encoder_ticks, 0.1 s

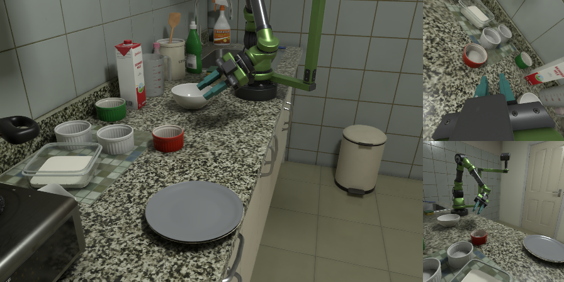R joints -13 24 35 125 -109 80 72, 391 130 136, 70 -46 -55, -5 -80 60, 26. Camera 1073 879 476, -62 -65 -45, -73 69 0
1897,2322,2443,3473,809,2961,2862,26

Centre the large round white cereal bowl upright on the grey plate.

1946,2274,2457,3515,877,2936,2929,26
